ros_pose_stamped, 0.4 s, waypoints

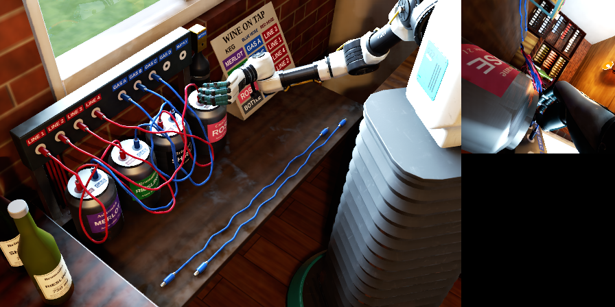R 514 -396 218, 99 -9 -8, 9 99 5, 6, tips 13 37 123, 21 59 126, 2 59 126, -13 54 123, -28 53 109. Base. Camera 668 773 1187, -14 -68 -72, -98 19 1
pose: {position: {x: 0.5139, y: -0.3962, z: 0.2176}, orientation: {x: 0.050, y: 0.733, z: -0.013, w: 0.678}}
gripper: {position: 0.0064}
thumb: {thumb_x: 0.0125, thumb_y: 0.0374, thumb_z: 0.1234}
index: {index_x: 0.0213, index_y: 0.0591, index_z: 0.1263}
middle: {middle_x: 0.0023, middle_y: 0.0586, middle_z: 0.1260}
ring: {ring_x: -0.0131, ring_y: 0.0536, ring_z: 0.1232}
little: {little_x: -0.0280, little_y: 0.0531, little_z: 0.1093}
base: {forward: 0.0000, left: 0.0000, turn_left: 0.000}

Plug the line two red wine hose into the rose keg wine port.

pose: {position: {x: 0.5129, y: -0.3978, z: 0.2061}, orientation: {x: 0.064, y: 0.732, z: -0.006, w: 0.679}}
gripper: {position: 0.0000}
thumb: {thumb_x: 0.0199, thumb_y: 0.0745, thumb_z: 0.1044}
index: {index_x: 0.0195, index_y: 0.0354, index_z: 0.1160}
middle: {middle_x: 0.0042, middle_y: 0.0447, middle_z: 0.1201}
ring: {ring_x: -0.0113, ring_y: 0.0449, ring_z: 0.1194}
little: {little_x: -0.0270, little_y: 0.0521, little_z: 0.1094}
base: {forward: -0.0001, left: -0.0001, turn_left: 0.000}
